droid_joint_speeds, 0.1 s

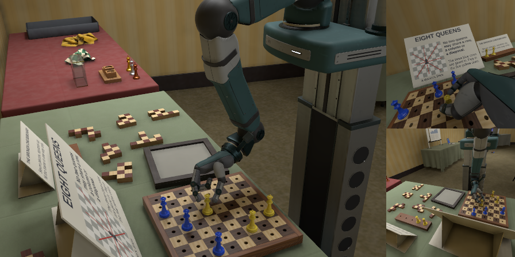R joints -18 90 118 -89 67, 443 163 74, 39 71 -59, 87 -49 0, 14, tips 15 26 124, 15 67 125, 7 43 68. Torso joints 820. Base. Camera 772 936 686, -32 -84 -44, -93 38 -3

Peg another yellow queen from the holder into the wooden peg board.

[0.08, -0.13, 0.21, -0.08, -0.01, 0.87, -0.001, 0.009, 0.001, 0.000, 0.000, 0.000, 0.000, 0.000, 0.000, 0.001, 0.000, 0.000, 0.00]
